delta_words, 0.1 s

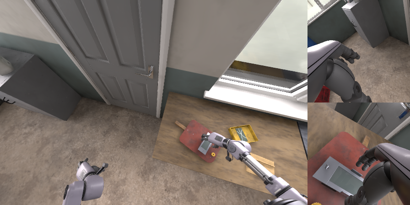R 393 884 126, 0 100 0, -78 0 63, 70, tips 15 4 124, 24 89 125, 5 89 125, -12 41 60, -27 39 54. L -349 774 -18, -5 99 12, 92 9 -39, 96, tips 15 12 123, 26 -105 124, 5 -106 125, -16 -106 122, -40 -102 103. Base. Head -15 63. Camera 953, 0 89 45, 100 0 0

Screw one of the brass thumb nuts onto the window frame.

R up 7 near 1 open 1t500500500m500500500r500499505l500499504 L right 0 B500500500
